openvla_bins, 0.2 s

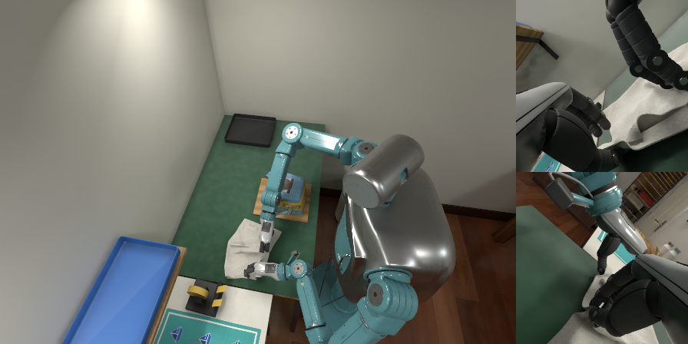R 37 325 1221, -1 76 65, -29 61 -73, 0, tips 16 44 122, 21 56 125, 4 55 123. L -15 419 1160, -42 55 72, 90 34 27, 29, tips 15 -26 124, 21 -69 125, 4 -70 125. Base. Camera 1195, -5 -62 -78

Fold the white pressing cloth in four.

128 128 128 128 128 128 0 128 128 128 128 128 128 128 128 128 130 129 129 128 128 128 57 128 126 128 128 130 128 128 131 128 128 128 128
